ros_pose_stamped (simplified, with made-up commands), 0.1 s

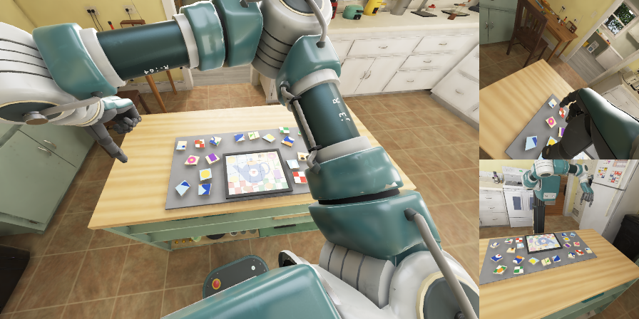R 448 143 304, 0 0 -100, 100 -4 0, 54, tips 15 -1 124, 16 94 125, 6 43 75, -10 40 66, -21 39 59. Base. Camera 122 -25 581, 55 -20 -81, -33 -94 0
pose: {position: {x: 0.4485, y: 0.1433, z: 0.3042}, orientation: {x: -0.720, y: -0.694, z: 0.001, w: 0.001}}
gripper: {position: 0.0545}
thumb: {thumb_x: 0.0153, thumb_y: -0.0008, thumb_z: 0.1243}
index: {index_x: 0.0156, index_y: 0.0939, index_z: 0.1252}
middle: {middle_x: 0.0063, middle_y: 0.0434, middle_z: 0.0747}
ring: {ring_x: -0.0101, ring_y: 0.0404, ring_z: 0.0660}
little: {little_x: -0.0210, little_y: 0.0395, little_z: 0.0595}
base: {forward: 0.0000, left: 0.0000, turn_left: 0.000}

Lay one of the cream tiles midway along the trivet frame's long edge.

pose: {position: {x: 0.4864, y: 0.1309, z: 0.2622}, orientation: {x: -0.736, y: -0.677, z: 0.000, w: 0.000}}
gripper: {position: 0.0429}
thumb: {thumb_x: 0.0153, thumb_y: 0.0073, thumb_z: 0.1242}
index: {index_x: 0.0156, index_y: 0.0882, index_z: 0.1251}
middle: {middle_x: 0.0063, middle_y: 0.0433, middle_z: 0.0746}
ring: {ring_x: -0.0103, ring_y: 0.0405, ring_z: 0.0661}
little: {little_x: -0.0207, little_y: 0.0395, little_z: 0.0592}
base: {forward: 0.0001, left: 0.0000, turn_left: 0.000}
